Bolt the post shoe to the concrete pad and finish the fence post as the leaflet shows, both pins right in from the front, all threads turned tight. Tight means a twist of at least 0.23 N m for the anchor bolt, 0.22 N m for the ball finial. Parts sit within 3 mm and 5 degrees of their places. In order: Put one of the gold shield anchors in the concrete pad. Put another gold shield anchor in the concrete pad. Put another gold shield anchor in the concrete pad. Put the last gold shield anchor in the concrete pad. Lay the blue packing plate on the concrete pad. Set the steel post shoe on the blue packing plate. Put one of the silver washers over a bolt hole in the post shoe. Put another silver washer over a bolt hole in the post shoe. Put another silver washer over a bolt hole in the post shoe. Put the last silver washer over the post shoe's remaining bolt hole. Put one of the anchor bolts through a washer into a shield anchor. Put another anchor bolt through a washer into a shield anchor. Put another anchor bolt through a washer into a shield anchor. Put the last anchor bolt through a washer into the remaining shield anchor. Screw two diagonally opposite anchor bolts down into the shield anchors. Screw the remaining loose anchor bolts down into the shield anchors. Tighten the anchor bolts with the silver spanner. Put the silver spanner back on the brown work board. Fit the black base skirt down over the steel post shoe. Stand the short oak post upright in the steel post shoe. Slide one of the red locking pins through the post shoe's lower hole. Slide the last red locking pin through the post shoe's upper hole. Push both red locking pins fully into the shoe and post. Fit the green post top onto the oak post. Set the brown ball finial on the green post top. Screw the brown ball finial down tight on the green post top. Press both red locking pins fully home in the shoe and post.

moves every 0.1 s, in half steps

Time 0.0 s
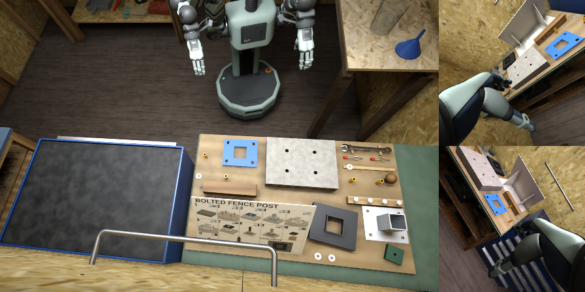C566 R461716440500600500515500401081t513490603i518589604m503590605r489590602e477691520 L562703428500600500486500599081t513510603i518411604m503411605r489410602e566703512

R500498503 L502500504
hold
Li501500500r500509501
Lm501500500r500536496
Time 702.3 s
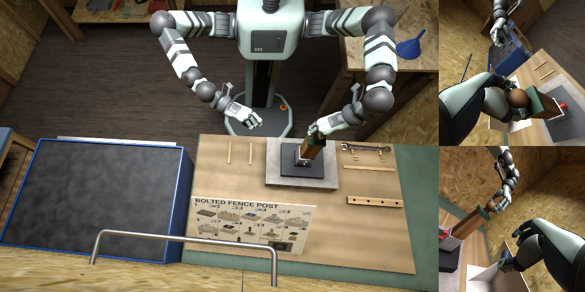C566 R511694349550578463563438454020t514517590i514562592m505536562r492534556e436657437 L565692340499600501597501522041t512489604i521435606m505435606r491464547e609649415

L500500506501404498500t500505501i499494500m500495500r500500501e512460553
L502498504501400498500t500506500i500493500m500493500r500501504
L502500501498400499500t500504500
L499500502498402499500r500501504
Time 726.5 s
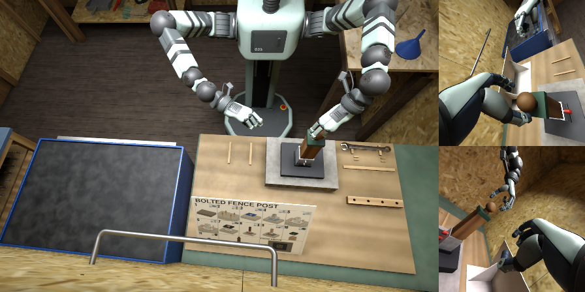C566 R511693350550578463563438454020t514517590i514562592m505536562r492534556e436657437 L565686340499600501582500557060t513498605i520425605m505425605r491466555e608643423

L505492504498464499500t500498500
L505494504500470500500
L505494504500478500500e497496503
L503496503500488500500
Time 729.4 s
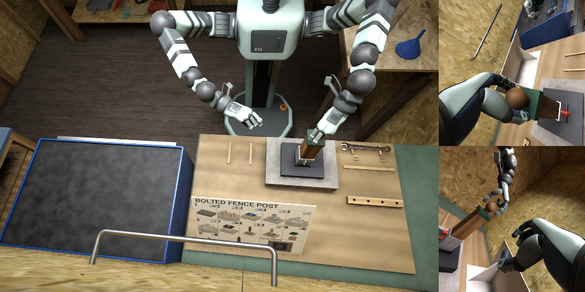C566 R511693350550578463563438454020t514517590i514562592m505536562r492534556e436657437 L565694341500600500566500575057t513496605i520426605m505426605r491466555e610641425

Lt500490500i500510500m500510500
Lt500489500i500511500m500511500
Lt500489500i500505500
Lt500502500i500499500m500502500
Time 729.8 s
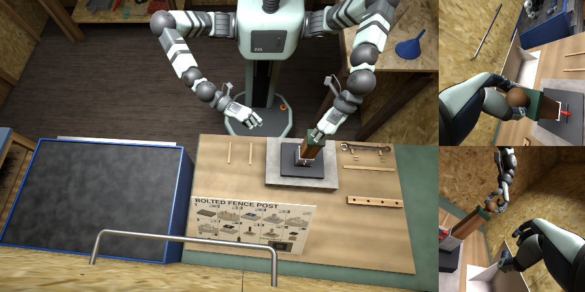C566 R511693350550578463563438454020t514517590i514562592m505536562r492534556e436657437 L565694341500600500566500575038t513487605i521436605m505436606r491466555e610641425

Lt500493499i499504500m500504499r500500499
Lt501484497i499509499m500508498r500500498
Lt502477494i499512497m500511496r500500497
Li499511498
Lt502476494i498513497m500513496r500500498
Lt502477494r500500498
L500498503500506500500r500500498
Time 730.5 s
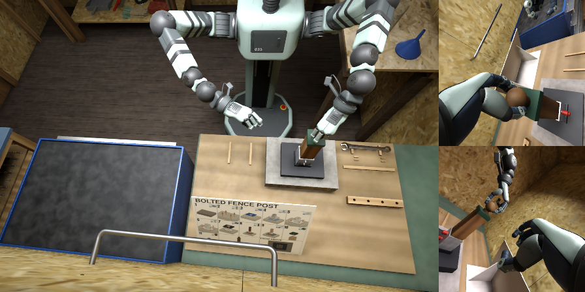C566 R511694350550578463563438454020t514517590i514562592m505536562r492534556e436657437 L565694341500600500566500575036t513485604i520437605m505437605r491466552e610641425

L500498503500516500500
L500498503500518500500r500499498
L502498504500510500500
hold
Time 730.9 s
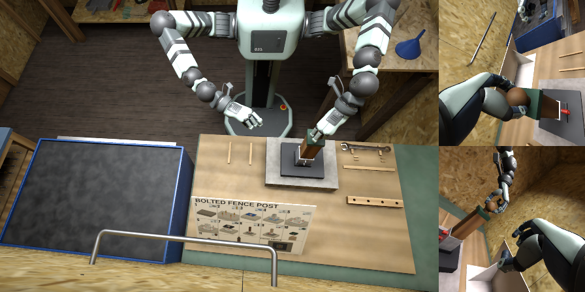C566 R511694349550578463563438454020t514517590i514562592m505536562r492534556e436657437 L565694341500600500573500568035t515485604i520437605m505438605r491466549e610642424

L500498503t499477494r500499498
hold
hold
L500498503500512500500
L500498503500522500500
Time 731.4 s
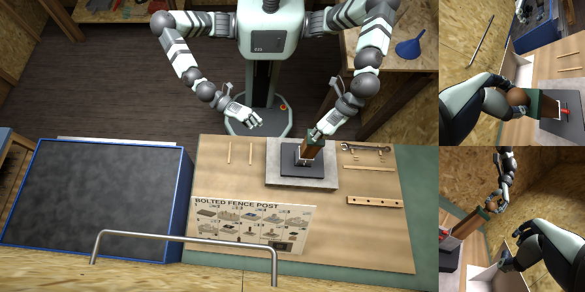C566 R511693350550578463563438454020t514517590i514562592m505536562r492534556e436657437 L565694341500600500577500564035t516485604i520437605m505438605r491465547e610643424

L500498503500516500500t497477494m500511497r500499499
hold
Lt494476494
hold
hold
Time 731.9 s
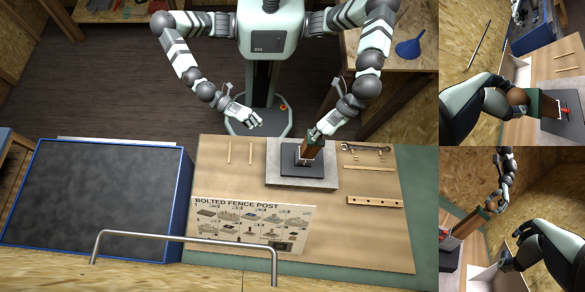C566 R511694350550578463563438454020t514517590i514562592m505536562r492534556e436657437 L565694341500600500580500561035t516485604i519437605m505438605r491464546e610643423

L500498506500512500500t493477494i500513498
L500498506500520500500
L500498503500516500500
hold
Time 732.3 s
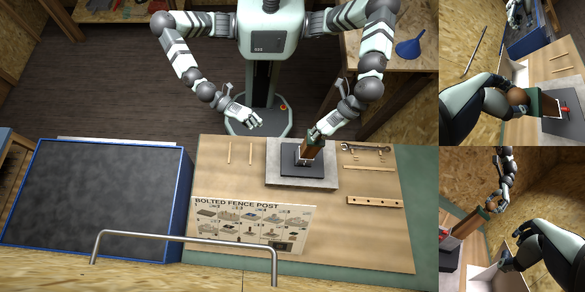C566 R511694349550578463563438454020t514517590i514562592m505536562r492534556e436657437 L565694340500600500585500553035t517485604i520437606m504438605r491464546e610644422

Lt491477494
hold
hold
L500496506500512500500
L500496506500520500500
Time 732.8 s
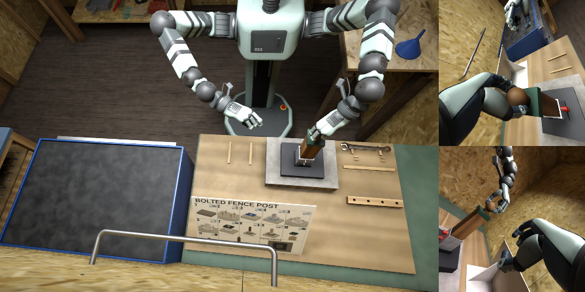C566 R511694349550578463563438454020t514517590i514562592m505536562r492534556e436657437 L565694341500600500587500549035t516485605i520437606m504438605r491464546e610645421

L500498506500516500500t490477493
hold
hold
L499496504500514500500
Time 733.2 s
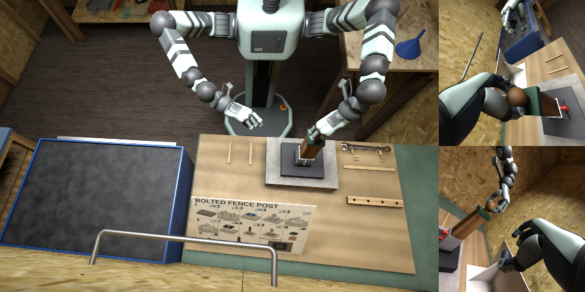C566 R511694349550578463563438454020t514517590i514562592m505536562r492534556e436657437 L565694341500600500589500545034t510485604i521437606m504438605r491464546e610645420

L499496504500524500500t497478494
L500496506500518500500
Lt503480495i498514497
Lt506484497m501507498
Lt507481496i497515496m500508497
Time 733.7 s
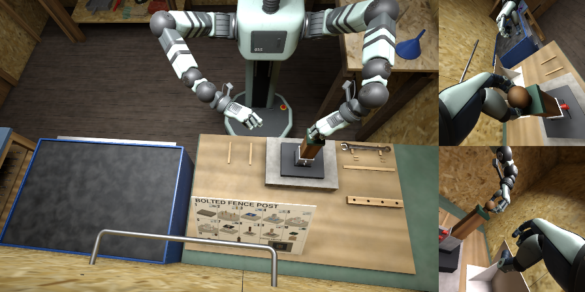C566 R511694349550578463563438454020t514517590i514562592m505536562r492534556e436657437 L565694340500600500593500536030t505482603i521437606m505441605r491464546e610647418

Lt508481496
hold
L499496507500502500500t509480496
L499496507500512500500
L499496507500520500500t510480495
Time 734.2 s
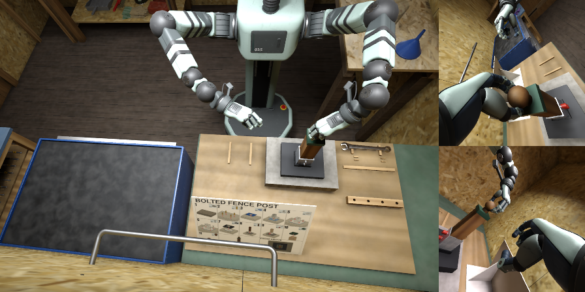C566 R511694349550578463563438454020t514517590i514562592m505536562r492534556e436657437 L565694340500600500595500530031t507482604i521437605m505441605r491464546e610647417

L499496507500514500500
L499498507500506500500
L499496510
Lt508480495m501506498
hold
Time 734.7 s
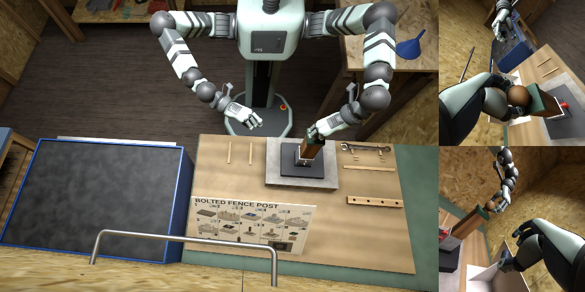C566 R511694349550578463563438454020t514517590i514562592m505536562r492534556e436657437 L565694340500600500597500526031t509483604i521436605m505441605r491464546e609648416

hold
Lt507485497i498513498m500505499
Lt502495499i499504499m500502499
Lt500501500i500499500m500500499
Lm500499500
Lt501501500
Li500499500m501500500
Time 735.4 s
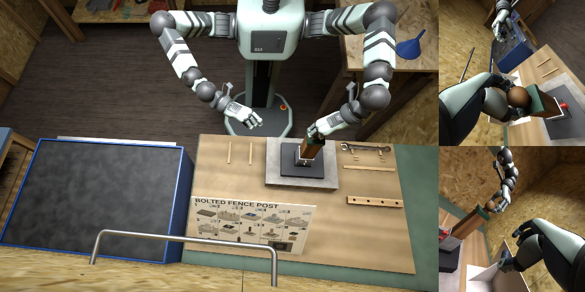C566 R511693350550578463563438454020t514517590i514562592m505536562r492534556e436657437 L565694341500600500597500525036t508485604i521434606m504438605r491464546e609648416

Lt501502500i500497500m500499499
Lt503506500i500493499m500493499r500501503
Lt504510500i500492499m500488499r500502505
L500500503t504510500i499494500m501489500r500502506
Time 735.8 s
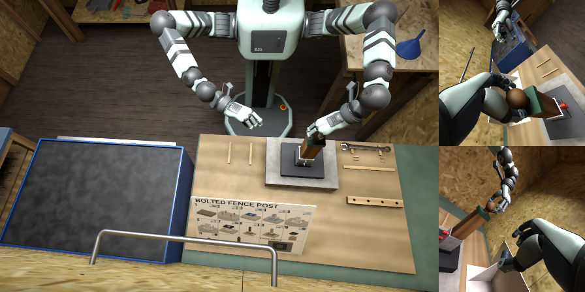C566 R511693350550578463563438454020t514517590i514562592m505536562r492534556e436657437 L565693341500600500597500525049t511491604i521428605m505431605r491465549e609648416

Lt502505500m501495500r500501505
Lt501501500i499500500r500501504
Lt500499500i500501500
hold
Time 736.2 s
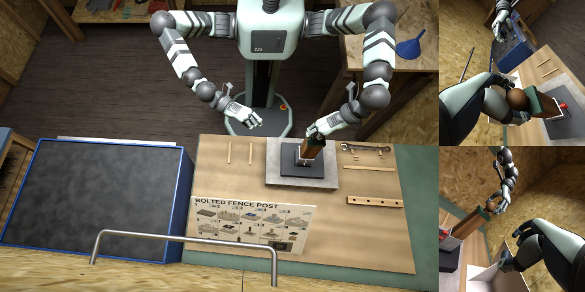C566 R511693350550578463563438454020t514517590i514562592m505536562r492534556e436657437 L565694341500600500597500526057t512495604i520426605m506426605r491467555e609649416

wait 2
Rt500500501i499501502
Rt500496507i498506508
Rt501486513i498516513
Rt501478512i500521510
Rt500478505i501516504
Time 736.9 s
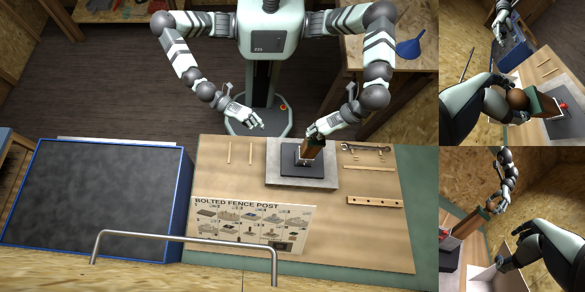C566 R511693350550578463563438454042t514503604i512580605m505536562r492534556e436657437 L565694341500600500597500526057t512495604i520426605m506426605r491467555e609649416

Rt498487500i501509499
Rt498494499
hold
hold
R515512507495500503500t500503501i500496501 L500478503
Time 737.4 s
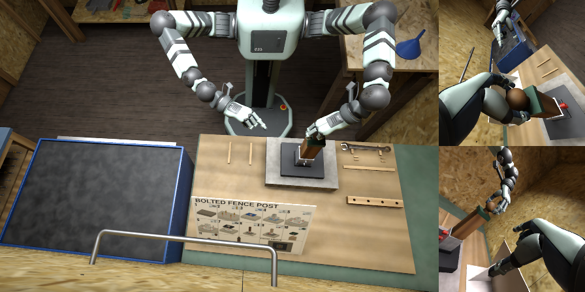C566 R511693350550578463563438454060t513490603i513588604m505536562r492534556e436657437 L565694341500600500597500526057t512495604i520426605m506426605r491467555e609649416

R532528512489500509500t500507501i500495501 L502456504
R549540516483500514500t500508501i500496501 L518452507500498503500
R560548520479500519500t500506500i500495500 L542464510499498504500
R570558523475500520500t500504500i500494500 L575484514496496507500
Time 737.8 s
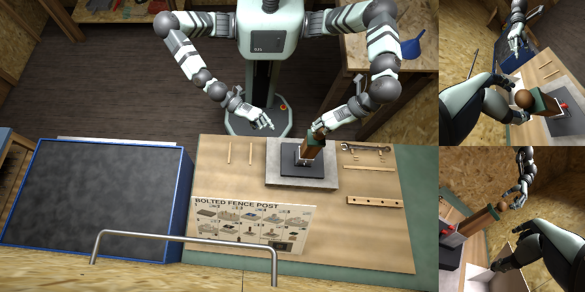C566 R519700351544578455568439460050t513497605i513583605m505536562r492534556e442655434 L567686341499600500596501526057t512495604i520426605m506426605r491467555e610647418

R575564523475500520500t500505500i500495500 L596500520496494510500
R577566524475500520500t500505500i500495500 L605510522496494510500
R574564522473498522500t500505500i500495500 L606512521496494510500
R573566523473498522500t500505500i500495500 L608510522495492512500
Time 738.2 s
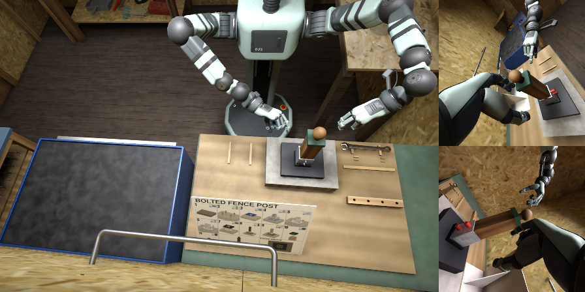C566 R537716355529574439579446473039t513504604i513575605m505536562r492534556e455655424 L591686345491600497595510531057t512495604i520426605m506426605r491467555e624649425

R573564523473500522500t500504500i500495500 L605510522495492512500
R571562522473500522500t500504500i500495500e583530456 L602508522496494510500
R570564523473500522500t500503500i500495500 L602508522496494510500
R567564521475500520500t500503500i500495500 L599510523496494510500
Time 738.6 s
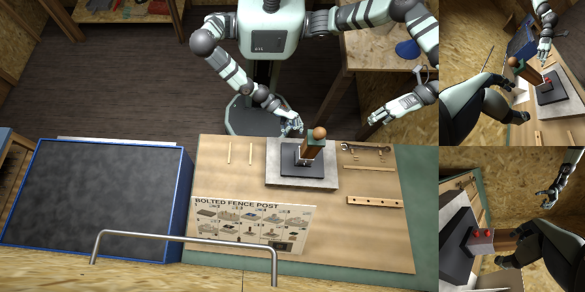C566 R554731359517564425588456483032t513508604i513569605m505536562r492534556e473661414 L615689349482598493591520535057t512495604i520426605m506426605r491467555e636655431

R564558518476498519500t500504500i500495500 L591508520498494509500
R552548513481498516500t500504500i500495500 L569504518498494506500
R537538503485500511500t500504500i500495500 L546504514499496504500
R518520489490500505500t500504500i500495500 L519500509
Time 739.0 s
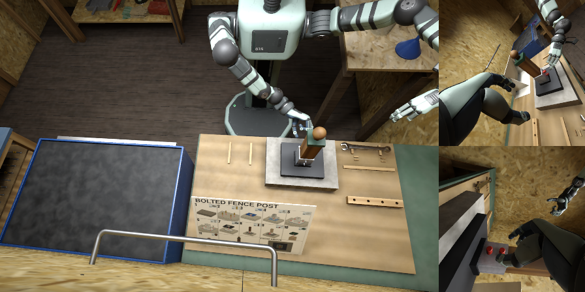C566 R566742361510554417593465489024t513513604i513562605m505536562r492534556e490669410 L632691352476597490589526539057t512495604i520426605m506426605r491467555e642660433

R501504477t500504500i500495500 L502498504
R496498483500500500500t500504500i500495500
Rt500504500i500495500
Rt500505500i500495500
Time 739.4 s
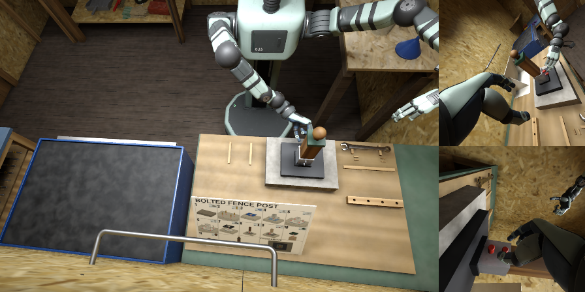C566 R566743357510553416593466489017t513517605i513557605m505536562r492534556e491670410 L632691352476597490589525539057t512495604i520426605m506426605r491467555e642661433

Rt500505500i500495500
Rt499505500i500495500
Rt500505500i501494500
Rt500505500i501494500
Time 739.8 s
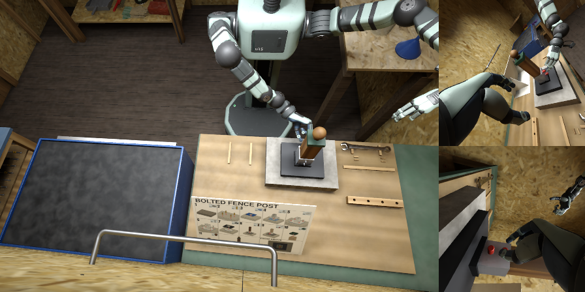C566 R567743357510553416593466489009t512522605i513551606m505536562r492534556e491670410 L633691352476597490589526539057t512495604i520426605m506426605r491467555e642661433

Rt500505500i501494500
Rt500505500i500494500
Rt500505500i500495499
Rt500505500
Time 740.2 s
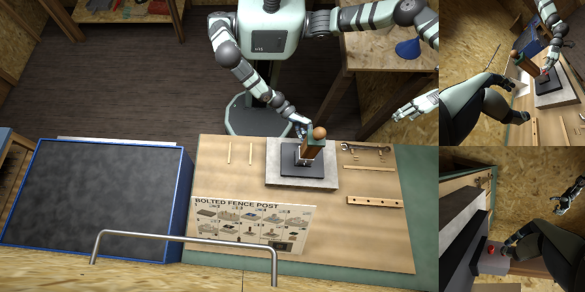C566 R567743357510553416593466489000t513529605i514543605m505536562r492534556e491670410 L632691352476597490589526539057t512495604i520426605m506426605r491467555e642661433

Rt500505500
R496500502t500506500 L495498503
R495498503t500505499
Rt500503499i500501500 L495496503
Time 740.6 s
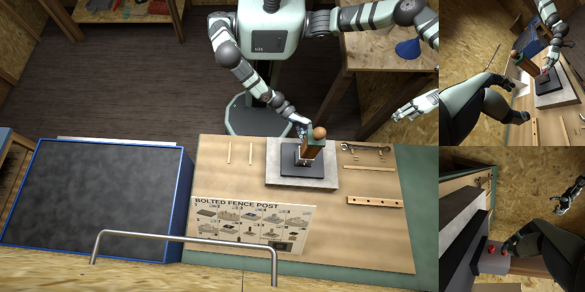C566 R566743357510553416593466489000t513531605i514541605m505536562r492534556e491670410 L632691352476597490589526539057t512495604i520426605m506426605r491467555e642661433

Rt500502499
Rt500503499i500499500
R499500502
Rt500505499i500499500r500500499
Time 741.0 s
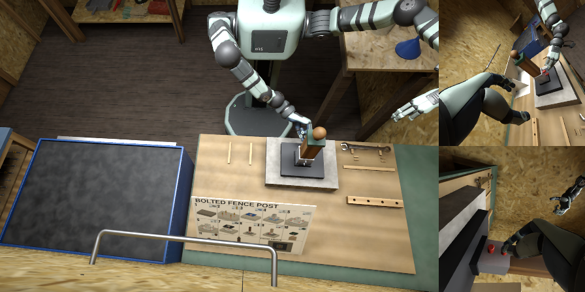C566 R566743357510553416593466489000t512532605i514541605m505536562r492534556e491670410 L632691352476597490589526539057t512495604i520426605m506426605r491467555e642661433

Rt501507498i501496499m500500498r500500498
R498498499r500500497
R502496494499500502500m500500497
R505496488r500500498
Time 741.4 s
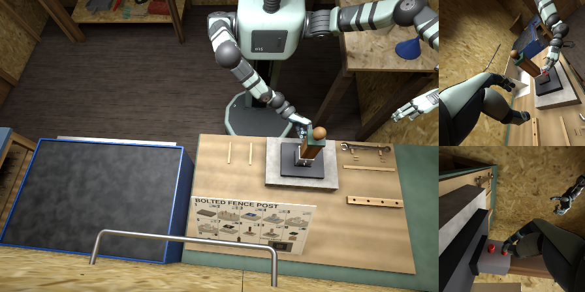C566 R566743356510553416593466489000t512533605i515542605m505536560r492534553e491670410 L632691352476597490589525539057t512495604i520426605m506426605r491467555e642661433

R503496487m500500498
R499496489r500501499
R496498489t500504498
R496498489500500500500t500508497i501491497
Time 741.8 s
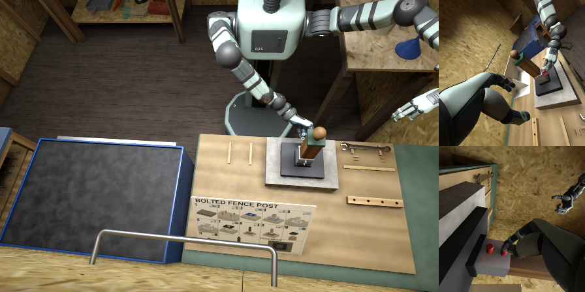C566 R567742354510553416594466490000t514533605i515542605m505536558r492535551e492670410 L632690352476597490589526539057t512495604i520426605m506426605r491467555e642661433

Rt501515494i503485493m500501499r500500499
R495500493t501518492i503482491m500500498r500500498
R496500505t501517492i504484492m500500497e494506498
R498504514t500511495i502490495r500500498
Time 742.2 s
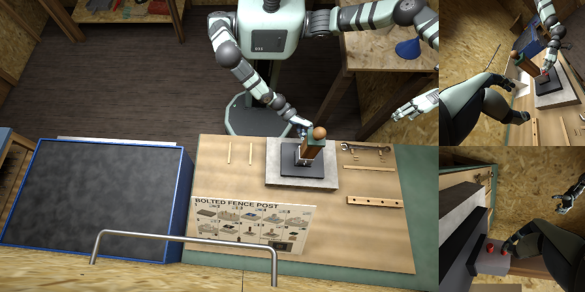C566 R567742354510553416594466489000t513534604i514541605m505537556r492535550e491671409 L632691352476597490589526539057t512495604i520426605m506426605r491467555e642661433

R498516514t500502498i501499499m500500498r500501498
R499524510t500501499i501500500m500501499
R499526504m500501500r499500500
R497524500498500499500m500500502r500499502
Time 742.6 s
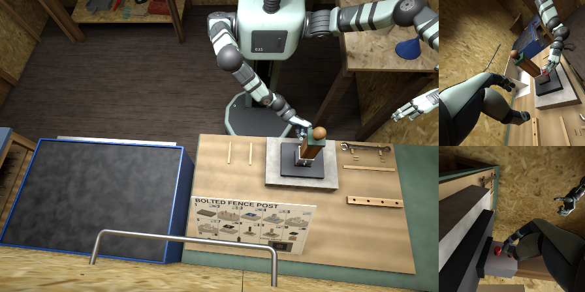C566 R567747355509553416594466489000t512533603i515543605m505537554r492536548e493674408 L632691352476597490589526539057t512495604i520426605m506426605r491467555e642661433

R498516496
R496506489m500500502
R496502489i500497499m500500501r500500501
R495500490t500503499m500500501
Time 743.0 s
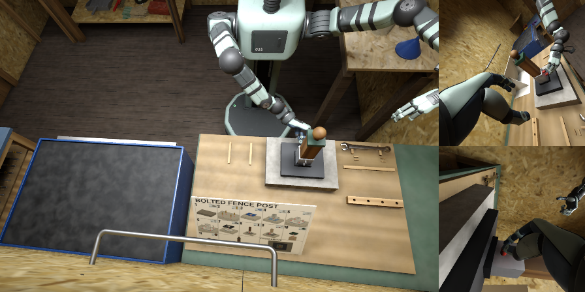C566 R567750354510553416593466490000t513533603i515543605m505537557r492535550e494676408 L632691352476597490589526539057t512495604i520426605m506426605r491467555e642661433

R495498490t501509497i502490496
R497498495t501514494i503484492m500500499r500500499
R499500507i502485492m500500498r500501498
R499498520t500512494i501488493m500500498
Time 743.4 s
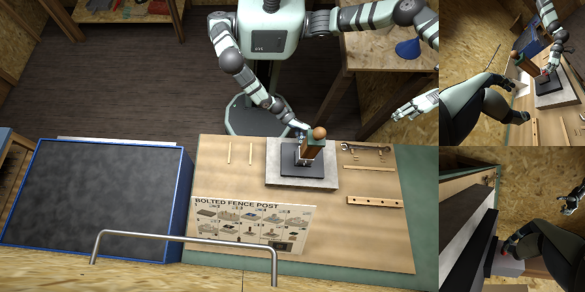C566 R567750354510553416593466489000t512534603i514541604m505537556r492535549e494676408 L632691352476597490589526539057t512495604i520426605m506426605r491467555e642661433

R499498528t501503498i502497498m500500498r500501498
R499496528t501499500i501501501m500500498
R500496518t501492501i500506502m500500508r500498507
Rt501495501i500504501
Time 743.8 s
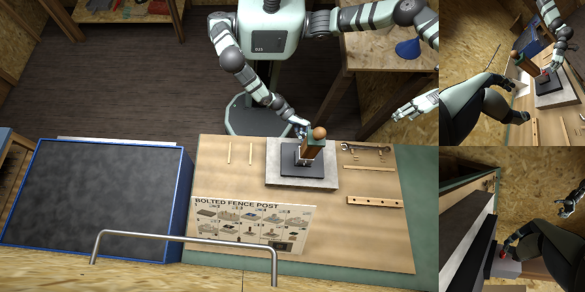C566 R567749359510553416593466490000t512532603i515544605m505537556r492535549e495675408 L632690352476597490589526539057t512495604i520426605m506426605r491467555e642661433

R499500502t500497501i499501500
Rt500499501i500499500m500500502
Ri500498500
Rt500501501i500498500
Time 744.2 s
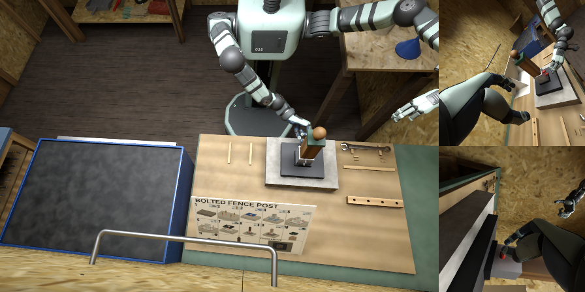C566 R568750359510553416593466489000t512529604i514545606m505537563r492534555e495675408 L632691351476597491589525539057t512495604i520426605m506426605r491467555e642661433

Rt500502501
Rt500503500
R496496507t501500500i499506500
R496488523501500498500t500495500i498509500e490494499
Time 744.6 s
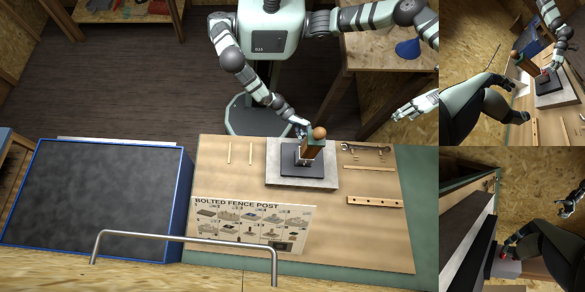C566 R567750359510553416593466490000t512531604i514545606m505537563r492534555e495675409 L632691351476597490589526539057t512495604i520426605m506426605r491467555e642661433

R484480534504500498500t500492500i498513500
R455480525510502498500t500490500i499512499
R427482514515504495500t501490500i500512499
R405482505521506494500t500489500i500511499e421466511
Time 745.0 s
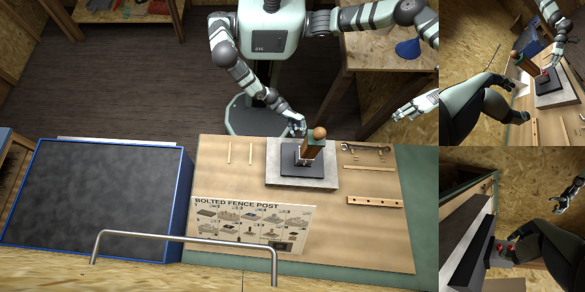C566 R559746364510559420592464486015t513520605i513559606m505537563r492534555e486668410 L632691352476597490589526539057t512495604i520426605m506426605r491467555e642661433

R400482503524504494500t500489500i500511500e409468517
R398482505522504493500t500488500i500511500
R397480503521506494500t500488500i500511500
R397480503524506494500t500488500i500511500
